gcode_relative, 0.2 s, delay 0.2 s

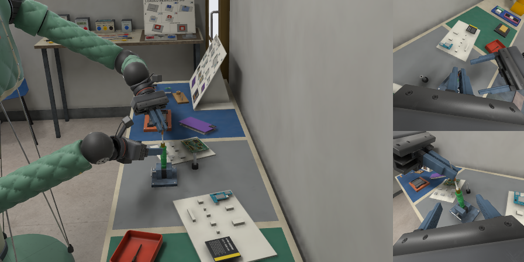R 703 -297 143, 54 76 -37, 81 -58 0, 80. L 742 -242 186, 44 -62 -65, -81 -58 0, 6. Base. Camera 902 -1485 743, -4 91 -42, 100 3 -2

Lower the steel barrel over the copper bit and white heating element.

T2 G91 G1 X-0.7 Y0.2 Z0.4 A0.0 B0.0 C0.0 S34.0
